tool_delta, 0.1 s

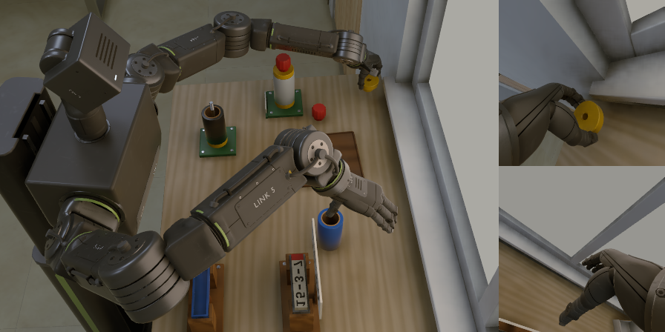R 128 864 565, 0 100 0, 99 0 -14, 81, tips 13 -10 103, 18 89 104, 3 90 105, -11 90 102, -24 88 86. L 248 1174 1214, 0 100 0, -65 0 -76, 48, tips 12 -8 105, 21 -69 105, 6 -68 105, -8 -35 48, -18 -34 44. Base. Camera 1239, -6 78 62, 100 7 0

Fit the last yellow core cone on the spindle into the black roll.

R500500500 L500511460500500500485t502477496i498514498m500511498r500500500l500500500
